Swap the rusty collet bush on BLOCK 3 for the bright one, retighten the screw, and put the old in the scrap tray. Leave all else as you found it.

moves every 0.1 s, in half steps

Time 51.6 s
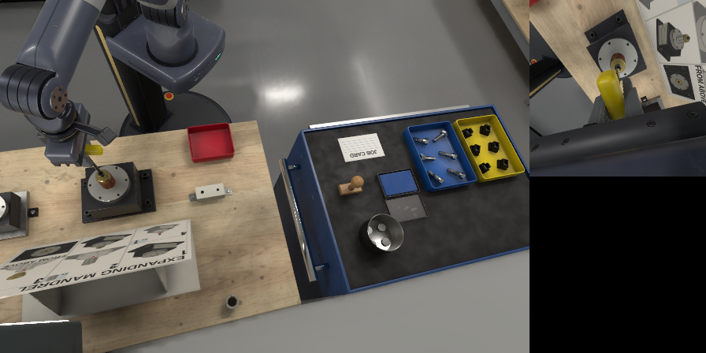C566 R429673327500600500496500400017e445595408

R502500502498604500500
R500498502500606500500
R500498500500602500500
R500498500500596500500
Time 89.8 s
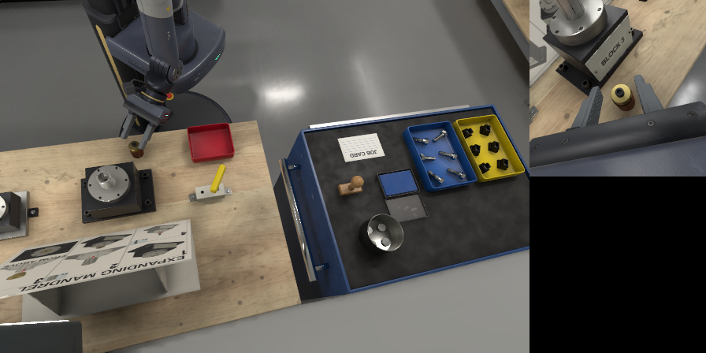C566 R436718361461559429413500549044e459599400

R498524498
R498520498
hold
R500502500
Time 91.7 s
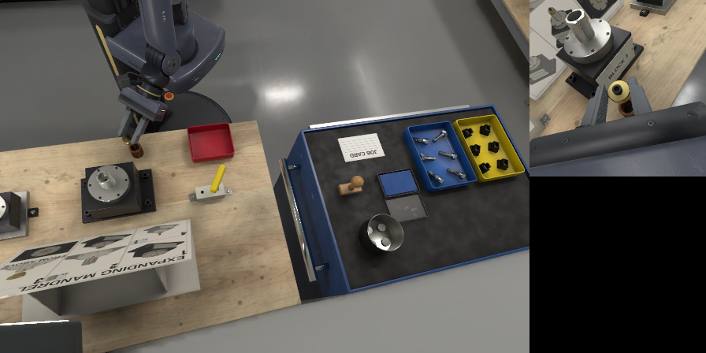C566 R435706358459559430414499551031e457591415

R490418461500512500500
R491414453500510500500
R489418445500512500500
R485432437498514500500
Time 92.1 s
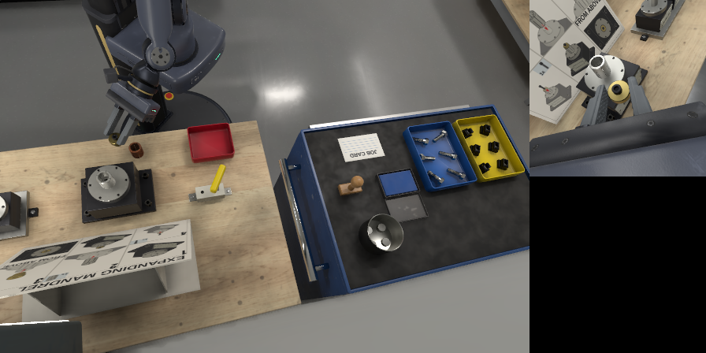C566 R432689347453559434419500558031e455585434

R482452423498512500500
R480474417500512500500
R482492425500510500500
R487504439500508502500
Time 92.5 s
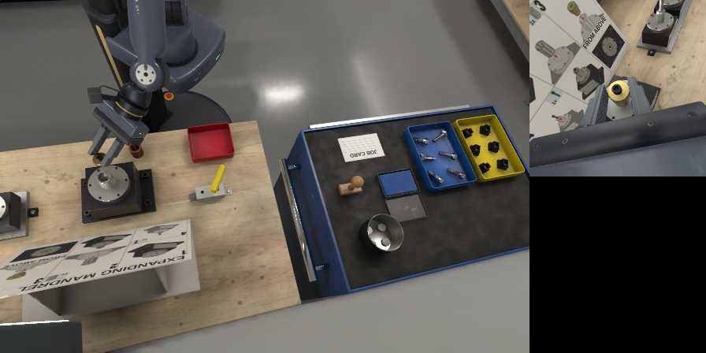C566 R428684330448559439424500565031e455587425

R490514461
R497518480500502500500
R498512494
R500502500
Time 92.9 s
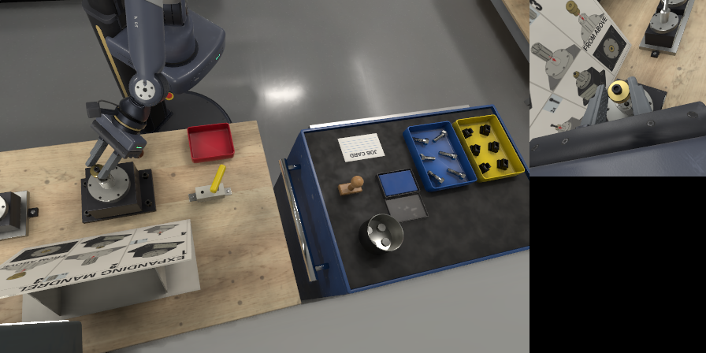C566 R428687326446559440425500566031e456590418

hold
hold
R500512500
R502524502
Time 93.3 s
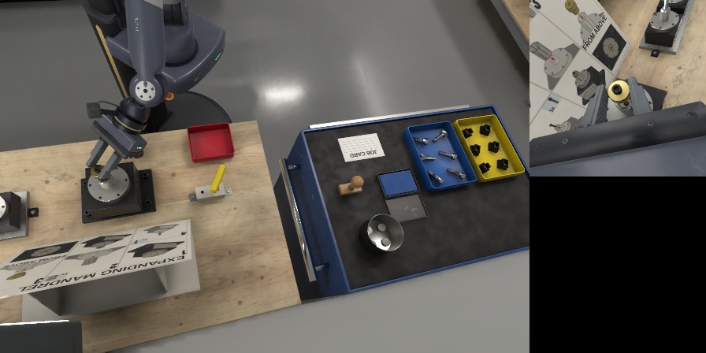C566 R428689326446559440425500566031e456590417

R502524502
R500514502
R500512502
R500510502
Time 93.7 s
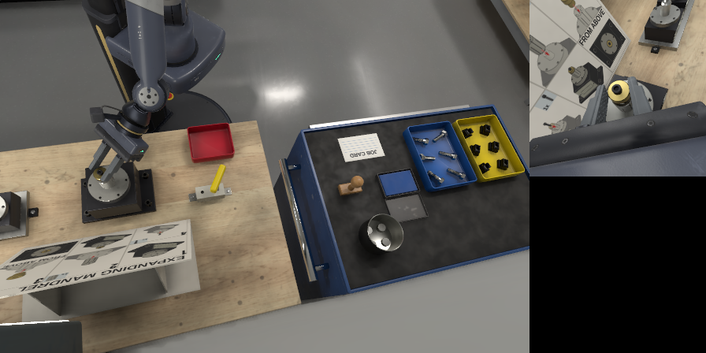C566 R428693326446559440425500566031e456591414

R500506500
hold
hold
hold
R500504502
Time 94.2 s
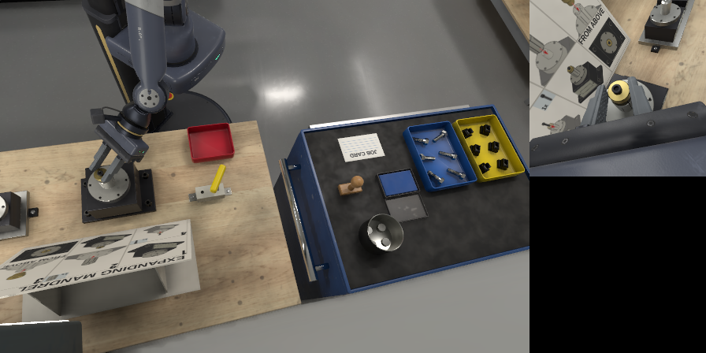C566 R428693326446559440425500566031e456592413

R500512502
R500514500
R500510500500500500514
hold
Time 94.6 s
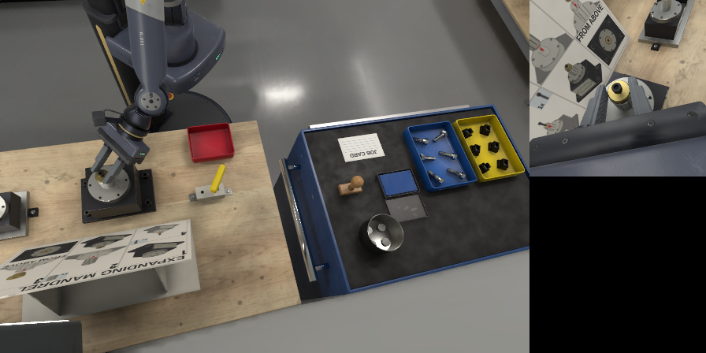C566 R428696326446559440425500566036e456593411

hold
hold
hold
hold
R504482504
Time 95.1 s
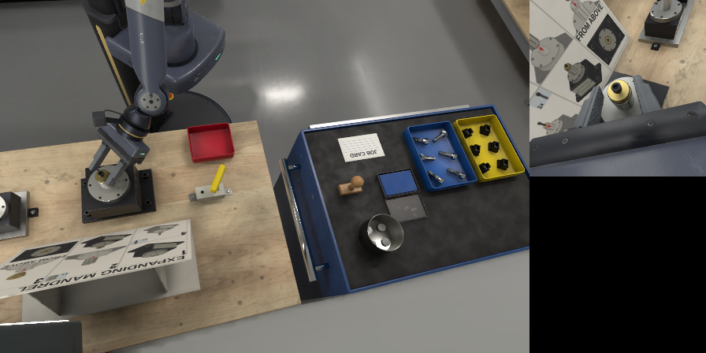C566 R428696326446559440425500566045e456593411

R508462506
R514456505506504500500
R522460499514508501500
R538478494524508497500
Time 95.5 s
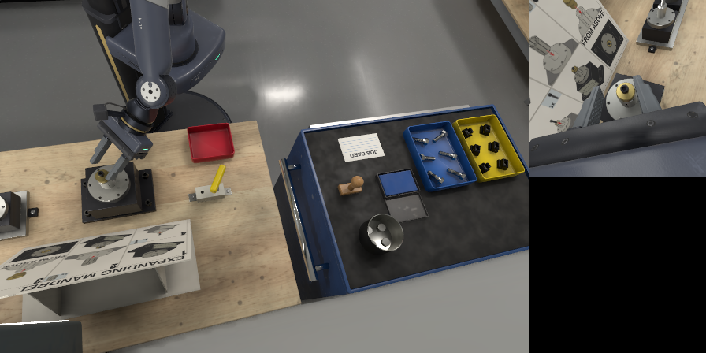C566 R432687327444563446427495569045e457590417

R550498495530506494500
R560508497535502490500
R566510502533498486500
R572512504531496484500
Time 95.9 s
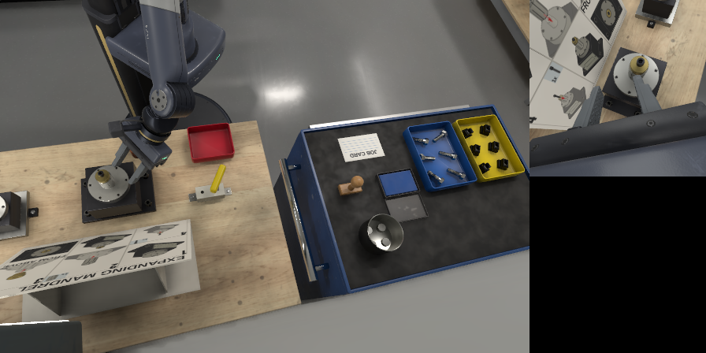C566 R445688326450578464427484567045e461591414

R576514506529492482500
R578514508529490482500
R576516510527488481497
R578516508523486479500
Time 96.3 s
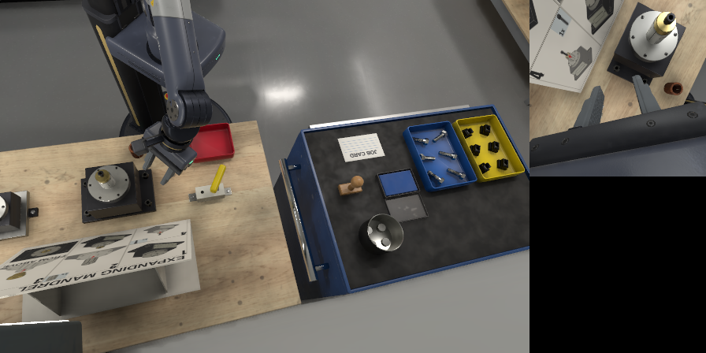C566 R462692328464590478420482557042e464593410

R582516510523486477500
R583516513521484477500
R581516512519482477500
R581516512519482477500
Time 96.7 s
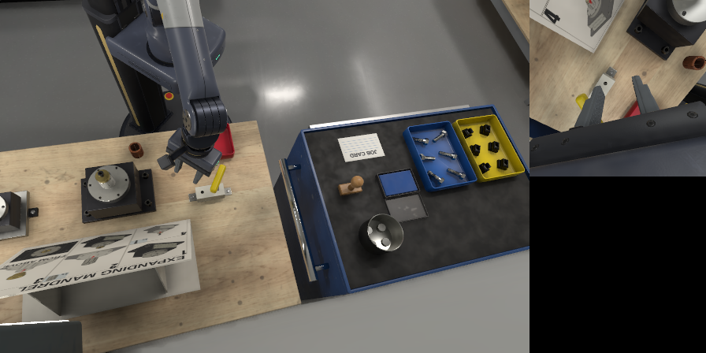C566 R480695330481598489411488544042e468596407

R581516512517482477500
R572514510515484479500
R556510509511486481500
R536508508507488486500
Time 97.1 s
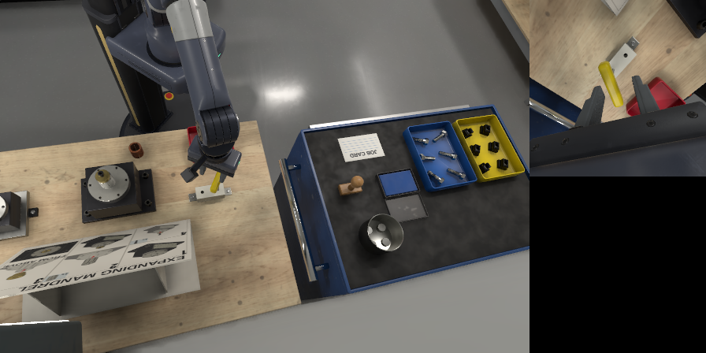C566 R495698332497600498405497532042e471599403

R524504507505492490500
R512502503
R504500500
hold
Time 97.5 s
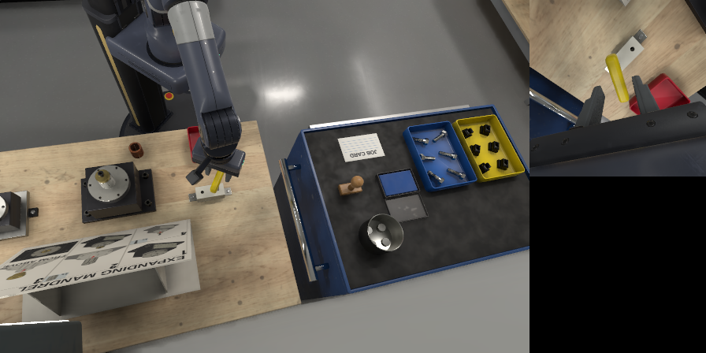C566 R497699333500600500404500529042e472599402

hold
R498514502
R498532502500500500497
R498542502
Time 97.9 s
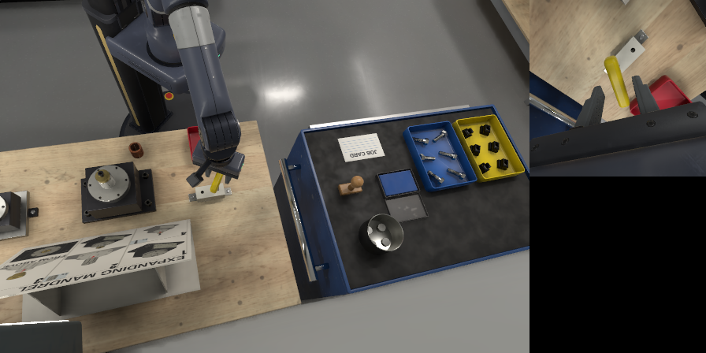C566 R497703333500600500404500529039e472600401

R500546502
R500548502500502500494
R500544500500502500491
R498536500
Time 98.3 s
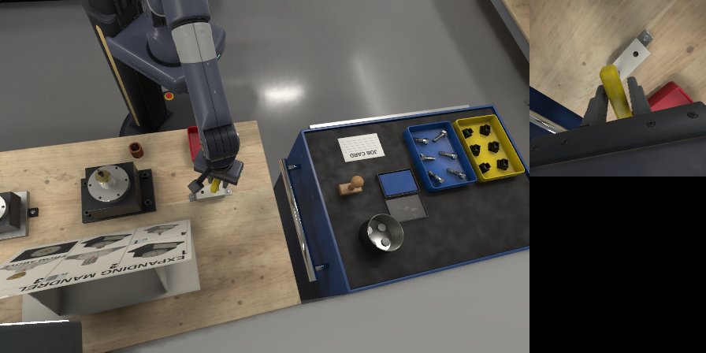C566 R497713333499600500405499530030e474604397

R498524502
R500512502
R500504502
hold
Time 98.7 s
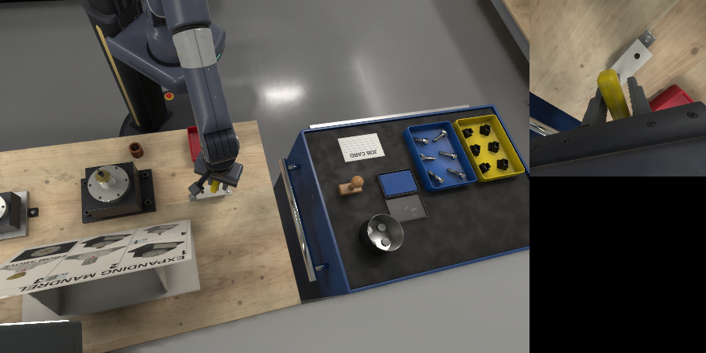C566 R497716333499600500405499530030e474605395

R498498502500500500470
hold
hold
R500498500
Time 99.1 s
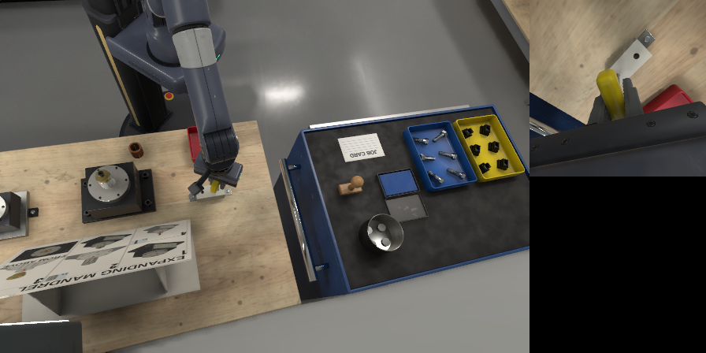C566 R497716333499600500405499530018e474605395

hold
hold
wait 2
R500482500
R500462500
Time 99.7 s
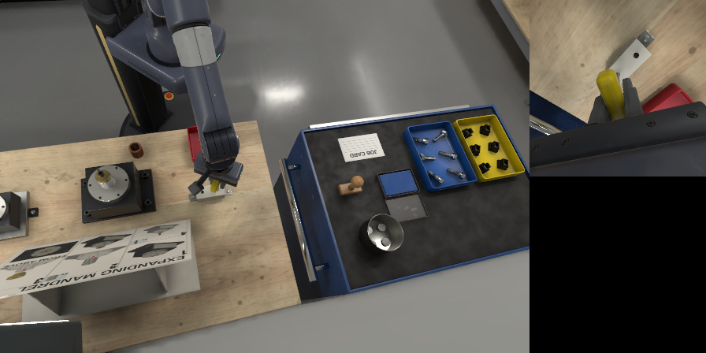C566 R497713333499600501405499530017e474605396

R496448502
R490442499
R472430498500504500500
R456424498500508500500
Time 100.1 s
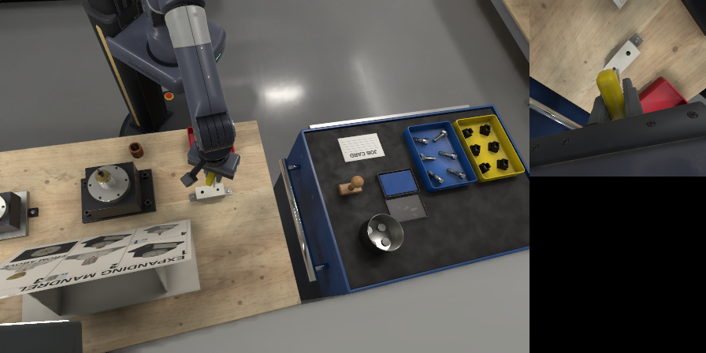C566 R493700333500600500405500532017e471600401

R444420497500508500500
R440418497500510500500
R440418497500510500500
R438420497500510500500
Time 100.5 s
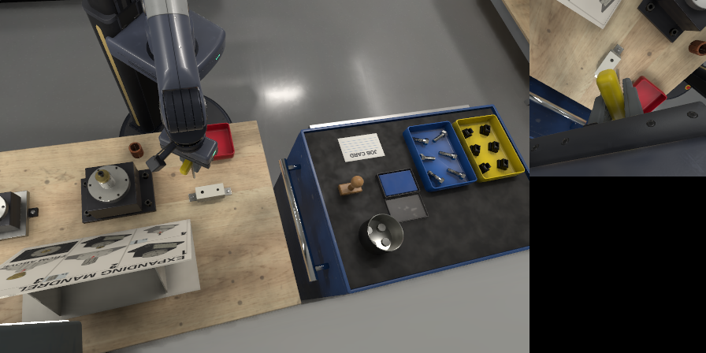C566 R480682332500600500408500539017e464594408

R432428496500510500500
R424436496500510500500
R416448493502510502500
R410458493502510502500
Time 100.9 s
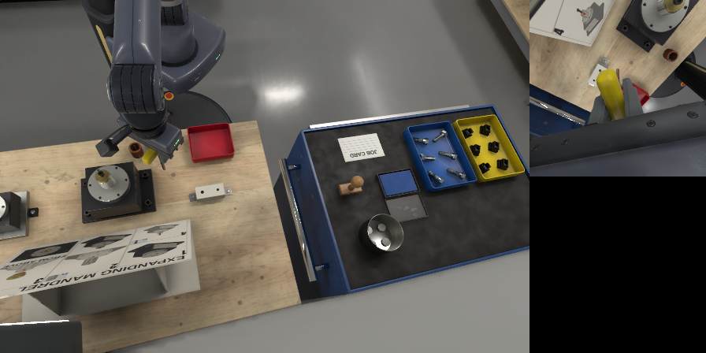C566 R463669330500600500411500546017e457592412

R404474493500510500500
R400486495500510500500
R398494494500510502500
R402498493500508502500
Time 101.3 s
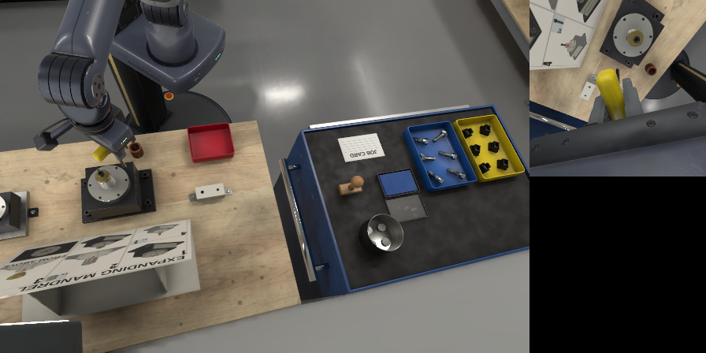C566 R442666328500600500415500552017e451592411

R414502493500508500500
R430506494500506500500
R460516498500504502500
R484522499
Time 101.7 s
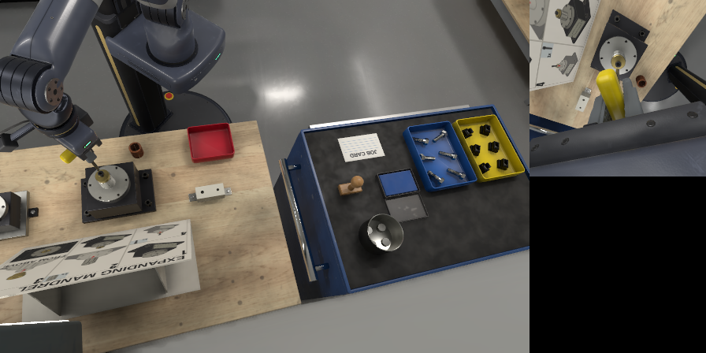C566 R429669327500600500417500556017e445594408

R498516502
R500504502
hold
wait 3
R502500502
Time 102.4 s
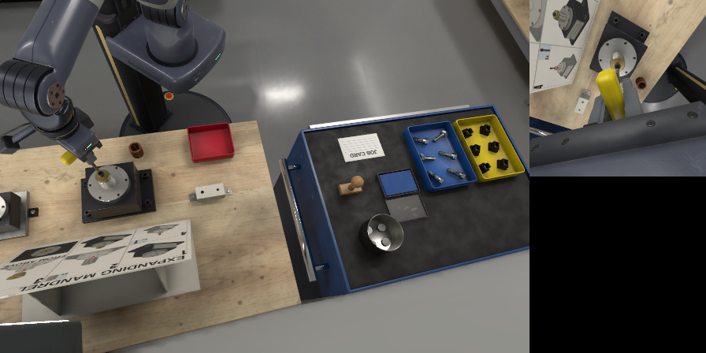C566 R429670327500600500417500556017e445594408

R504500502
hold
hold
hold
R498506502
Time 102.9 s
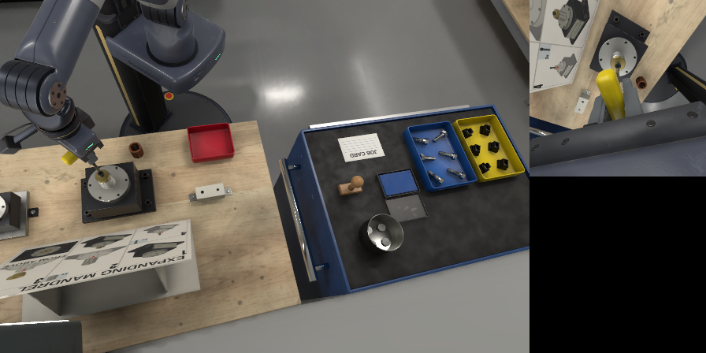C566 R429671327500600500417500556017e445594408

R498516502
R498518500
R500514500
R500510502
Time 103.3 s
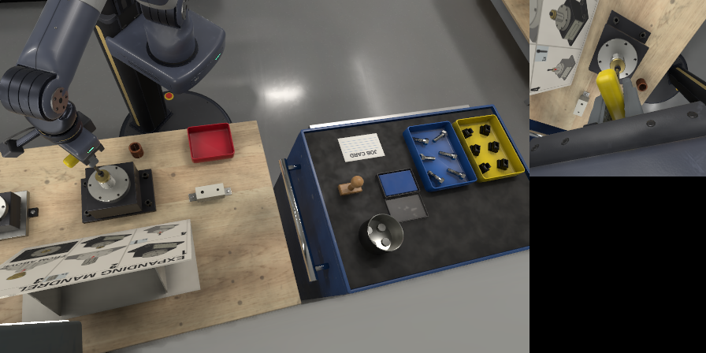C566 R429674327500600500417500556017e445595407

R500508502
R500508502
R502506502
hold
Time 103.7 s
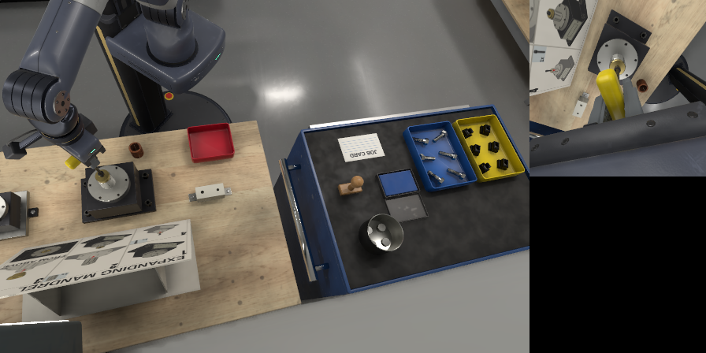C566 R429676327500600500417500556017e445595407

hold
R500500500500516500500
R500500500500536500500
R500498500498564500500
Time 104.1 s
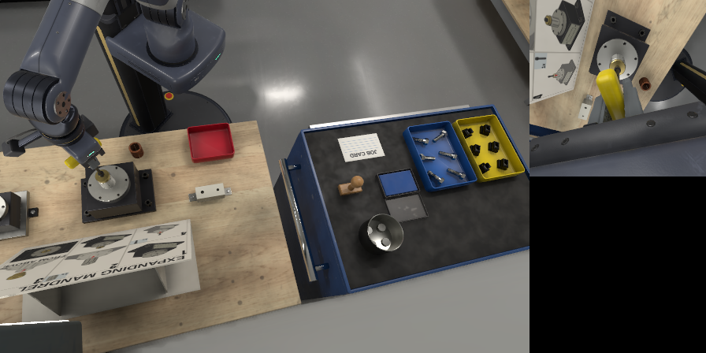C566 R429676327500600501425499566017e445595407

R502498500498592500500
R502498500498604500500
R500498500498604500500
R500498500498606500500
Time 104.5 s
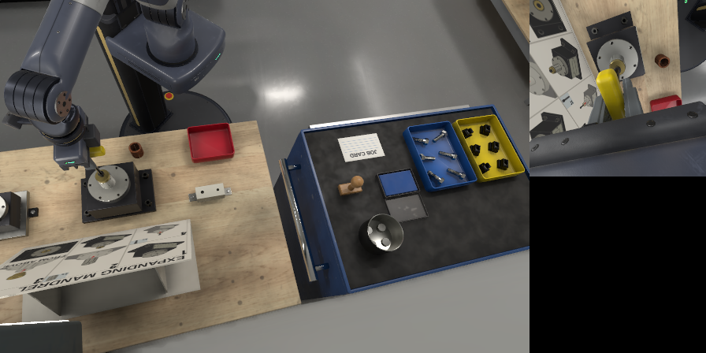C566 R429676327500600500488500599017e445595407

R500498500498606500500
R500498500498608500500
R500498500498606500500
R500498500500604500500
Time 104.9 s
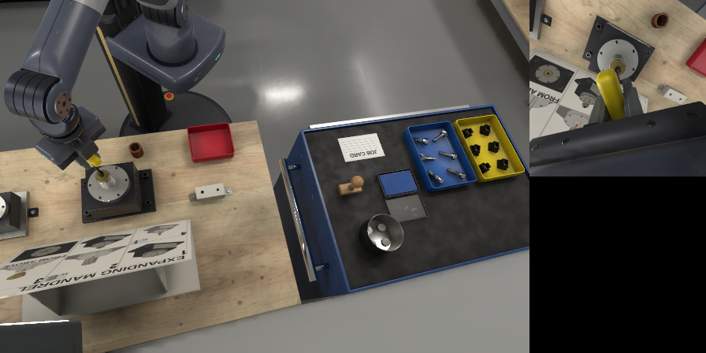C566 R429676327500600500563500577017e445595407

R500498500500604500500
R500498500498606500500
R500498500498606500500
R500498500498606500500
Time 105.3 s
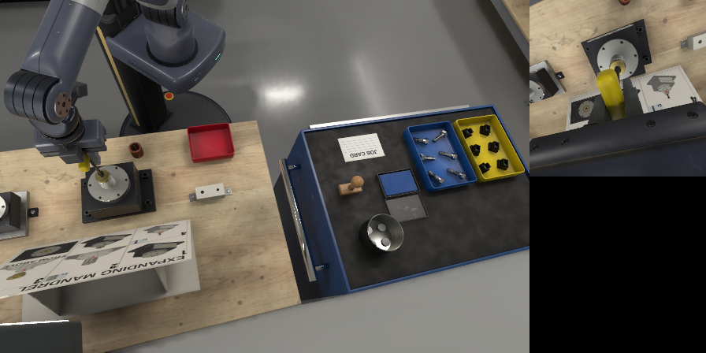C566 R429676327500600500600500510017e445595407

R500498500498606500500
R500498500498606500500
R500498500498606500500
R500498500498606500500
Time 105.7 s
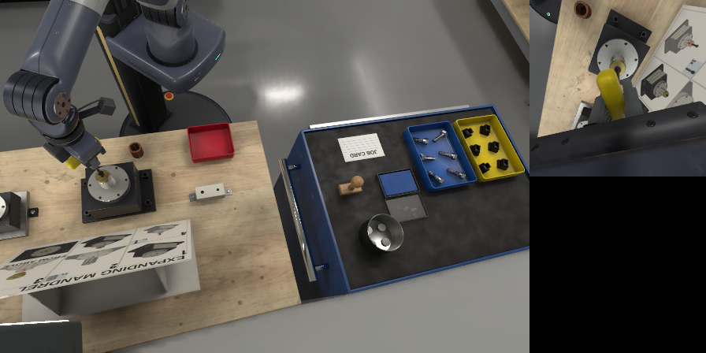C566 R429676327500600500576500435017e445595407

R500496500498604500500
R500496500498608500500
R500498500498608500500
R500498500498604500500
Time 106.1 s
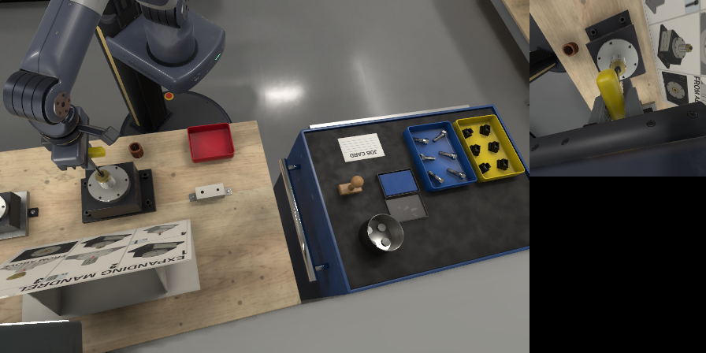C566 R429676327500600500507500400017e445595407

R500498500498606500500
R502498500498606500500
R502498500498606500500
R502496500498604500500
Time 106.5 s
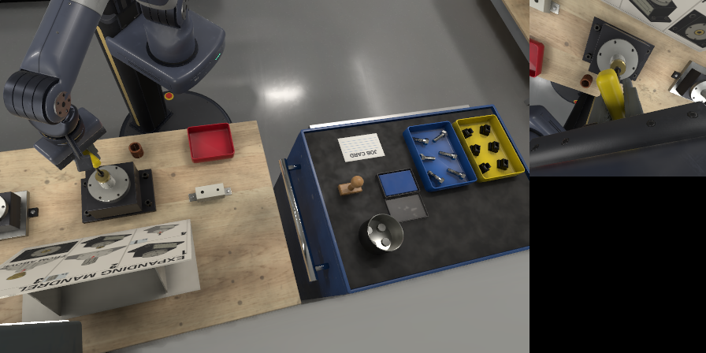C566 R429676327500600500433500426017e445595407

R500496500498596500500
R500492500
R500488500500504500500
R500482502500490500500
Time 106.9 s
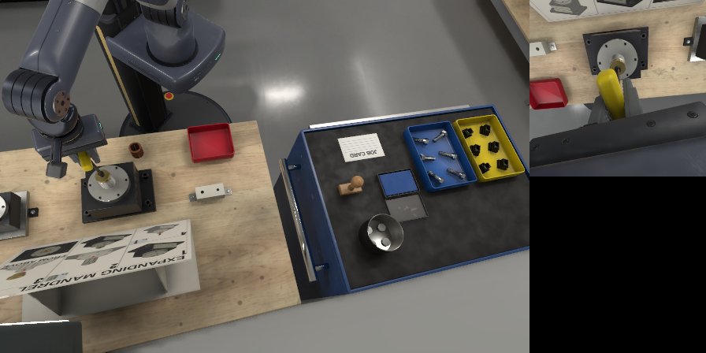C566 R429675327500600500409500458017e445595407

R500482504500488500500
R500488504500454500500
R502496502500414500500
R502500502500396500500
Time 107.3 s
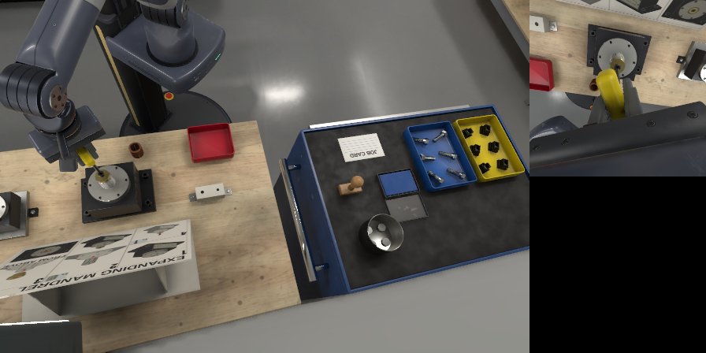C566 R429673327500600500430500429017e445594408

R500500502500396500500
R500498500500392500500
R500498500500392500500
R502500502502392502500
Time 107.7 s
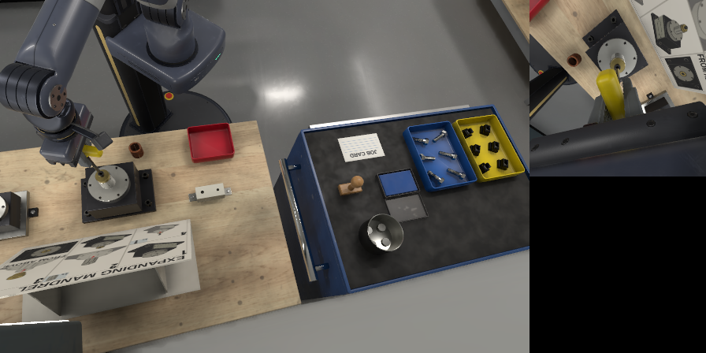C566 R429673327500600500501500400017e445595408

R500500502500392502500
R500498502500392500500
R500498502502396500500
R502498500502396500500
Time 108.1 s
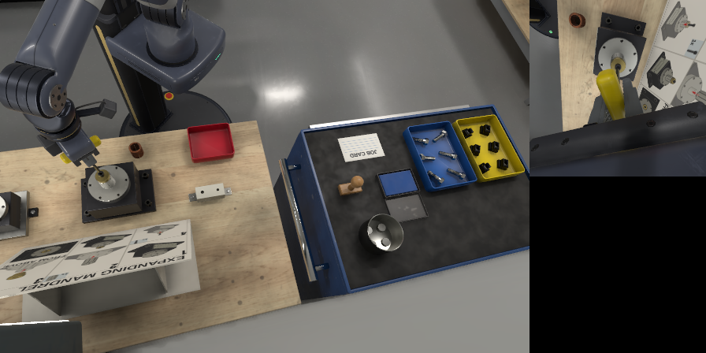C566 R429673327500600500574500432017e445595408

R502500500500394500500
R500500502500394500500
R500498502500394502500
R500498502500392502500
